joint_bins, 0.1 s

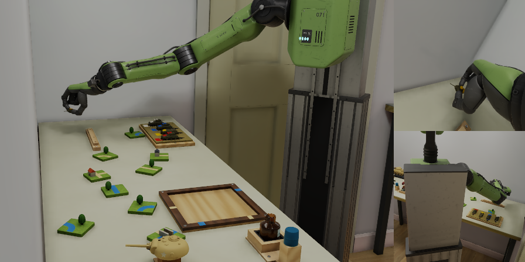R joints 9 57 68 -67 91, 430 -728 80, 17 -33 -93, -6 -94 33, 6, tips 18 32 107, 18 61 108, 6 44 63, -10 42 56. Torso joints 696. Base. Camera 1536 461 463, -82 -50 -27, -53 85 3

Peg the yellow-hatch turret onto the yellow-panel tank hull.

121 131 129 141 126 0 128 128 128 128 128 128 128 128 128 128 128 128 128 128 128 128
